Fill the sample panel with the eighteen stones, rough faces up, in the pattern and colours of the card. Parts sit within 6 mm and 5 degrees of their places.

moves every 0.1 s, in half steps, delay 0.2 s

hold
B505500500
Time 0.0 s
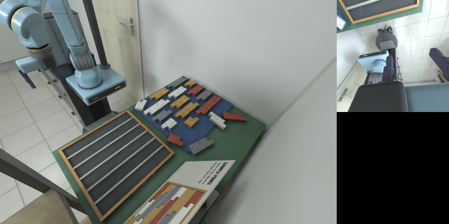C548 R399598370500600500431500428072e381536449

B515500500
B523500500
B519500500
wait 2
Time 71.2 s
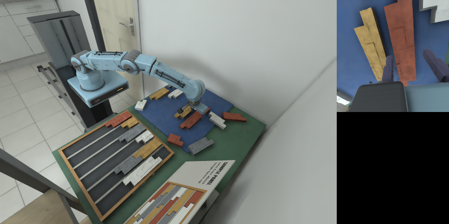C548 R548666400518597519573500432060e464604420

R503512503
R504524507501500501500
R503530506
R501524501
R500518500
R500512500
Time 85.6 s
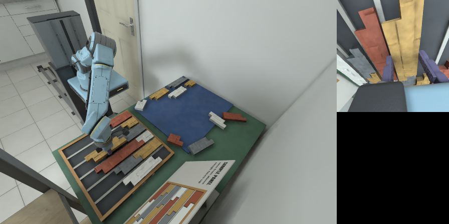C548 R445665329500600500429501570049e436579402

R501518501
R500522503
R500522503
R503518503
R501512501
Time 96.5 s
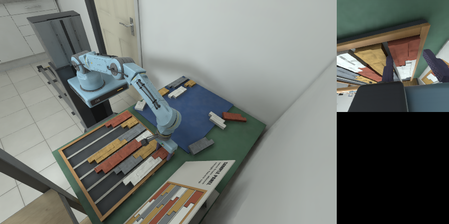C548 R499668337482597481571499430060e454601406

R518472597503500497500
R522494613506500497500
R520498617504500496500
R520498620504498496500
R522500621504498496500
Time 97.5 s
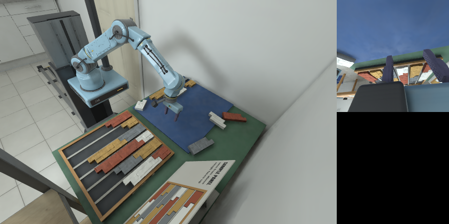C548 R509660393490599488572499431060e454571441

R523500620507500496500
R520500617506500495500
R522500621506498495500
R523500620504498496500
R523500620504500496500e500496559
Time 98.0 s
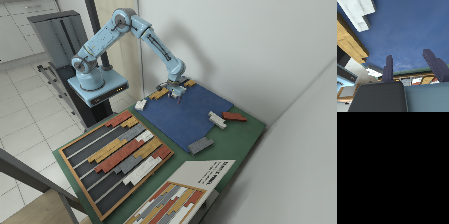C548 R515660426494600493572500431060e453566455

R522500618504500496500e500500559
R522500618504498496500e500502557
R522500618504498496500e502504552
R522502621504498496500e503508554
R519508610504500496500e505512550
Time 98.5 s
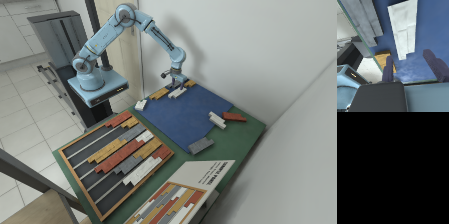C548 R520660458498600497573499432060e453566471

R517516587e508516541
R512524557503500497500e512518527
R506528527
R501522507
R500510500
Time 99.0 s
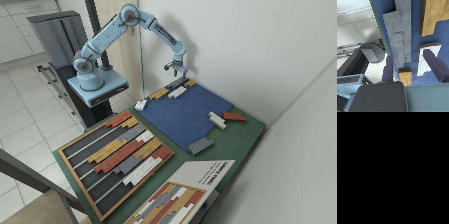C548 R524664481500600499574499432060e455571481

R499504499
hold
R500500500
hold
hold
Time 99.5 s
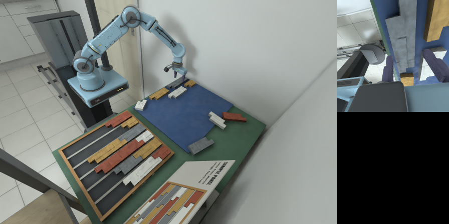C548 R524666482501600500573499432060e455571480

R500512500
R500524503500500503500
R500530503
R500526500
R499518499
R500512500
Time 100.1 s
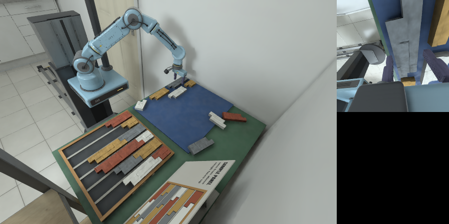C548 R524672482499600500574500432060e458574481

hold
R500502500
R500500500
hold
R500500500500500500483
hold
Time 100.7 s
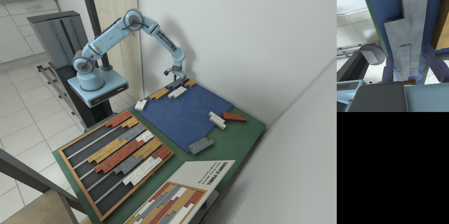C548 R524673482499600500573500432060e458575481

hold
R500500500
hold
hold
R500498500500500500490
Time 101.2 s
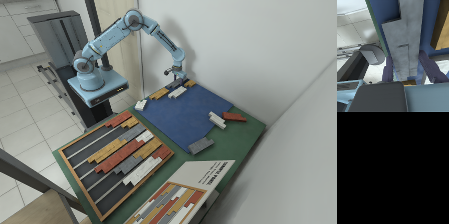C548 R524673482499600500573500432049e458575481

R500484500
R499464499500502500500
R492440488501514499500
R483432472500528500500
R464446440500542500500
R447470413500554500500
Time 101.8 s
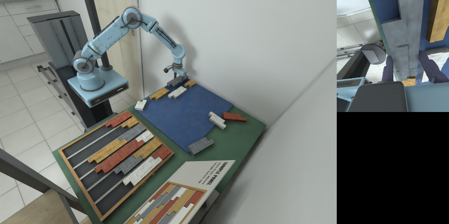C548 R523664480500600500568500427049e453568479

R437488398500562500500e466462477
R435496399500564500500
R436500401499566501500
R437500395499570501500
R438500400500572500500
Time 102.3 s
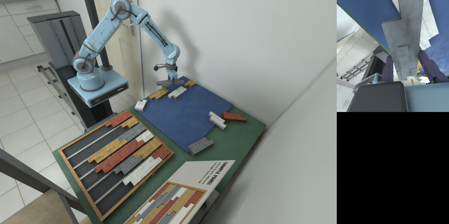C548 R509659456500600500521500402049e444558472

R439498401500572500500
R435500397499576501500e493492477
R438500400499576501500e497496479
R438500400500578500500e500500473
R437498398500576500500
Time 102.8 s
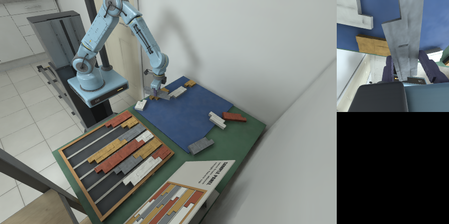C548 R492659428500600500453500412049e441555465

R435500397499578501500
R437500398499578501500
R437500398500576500500
R436498401500574500500
R435498397499574501500e519524453
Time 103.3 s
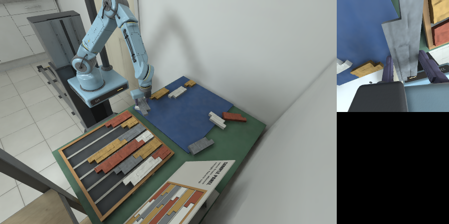C548 R475659401500600500406500466049e443557454

R437500398499570501500e521530449
R438500400500566500500e517532441
R437500398500564500500
R438500400499562501500
R439502404499556501500
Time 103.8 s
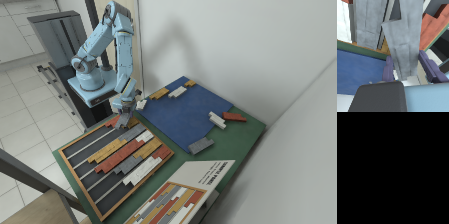C548 R458659373500600500405500532049e447565439

R447512418500548500500
R462524440500534500500
R480528467500518500500
R491526487
R499516499499502499500
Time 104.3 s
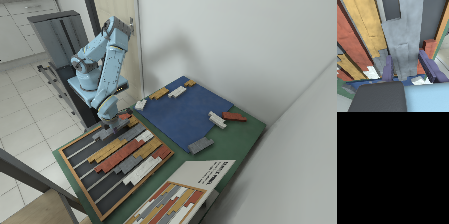C548 R444662351499600500427499569049e448574423

hold
hold
hold
R501506501501500501500
R501512501501502501500
R500520500
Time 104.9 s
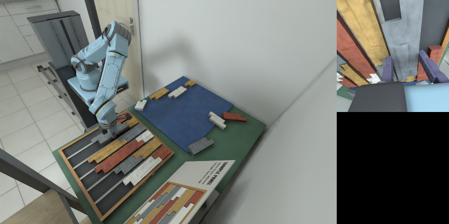C548 R444665351500600500429500570049e449576422

R499524501
R500522503
R503516503
R501512501
hold
